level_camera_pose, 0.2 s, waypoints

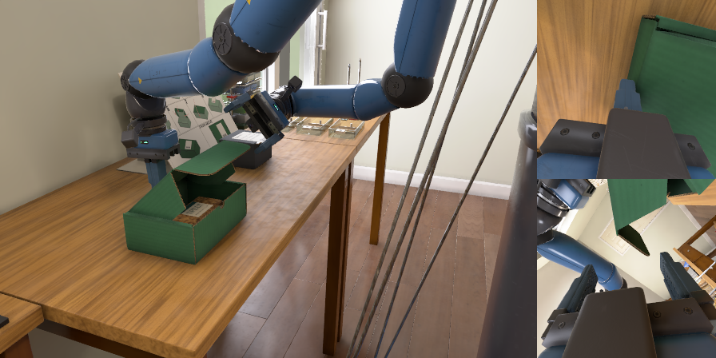R -45 246 928, -41 5 -91, 59 77 -22, 94. L -225 366 888, 7 100 -2, 93 -7 -36, 0. Base. Camera 439, 0 36 93, 100 0 0
R489561482459505409559577478094 L444592472507600498593493464000 B500500500

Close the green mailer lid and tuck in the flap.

R489558482461507408583546469094
